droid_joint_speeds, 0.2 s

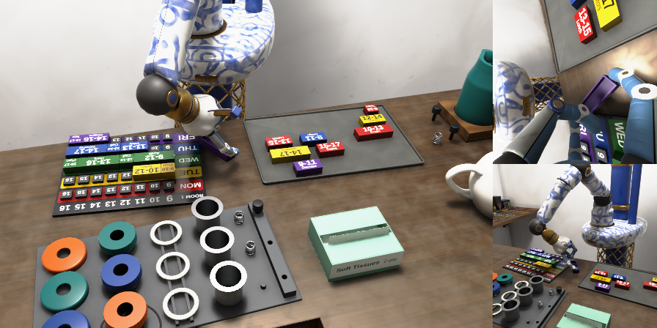R joints -14 55 -21 91 38 84 15, 425 95 67, -58 41 -70, 51 -49 -71, 89, tips 0 27 99, 56 32 147, -56 32 147. Torso joints 495. Base. Camera 1272 171 706, -75 -2 -66, -4 100 1

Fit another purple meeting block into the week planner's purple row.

[0.00, 0.00, 0.00, 0.00, 0.00, 0.00, 0.00, 0.38, 0.000, -0.004, -0.011, 0.000, 0.000, 0.000, 0.000, 0.000, 0.000, 0.000, 0.000, 0.000, 0.00]
